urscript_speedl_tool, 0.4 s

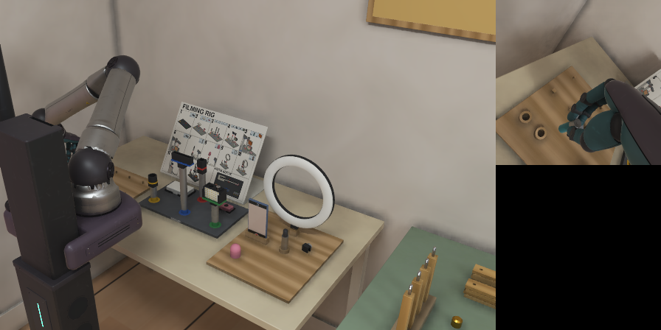R -635 888 1670, 0 100 1, 29 -1 96, 6, tips 15 35 125, 24 55 125, 6 57 126, -10 43 56, -22 42 51. Base. Camera 1781, 1 47 88, 100 -2 0

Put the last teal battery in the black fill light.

speedl(in_tool([-0.169, -0.006, -0.163, 0.00, 0.01, 0.07]), a=5)
rq_move(255)
set_thumb([0.000, 0.005, -0.003])
set_index([0.000, 0.000, 0.000])
set_middle([0.001, -0.004, -0.002])
set_ring([0.000, 0.000, 0.000])
set_little([0.000, 0.000, 0.000])
set_base([0.000, 0.000, 0.000])
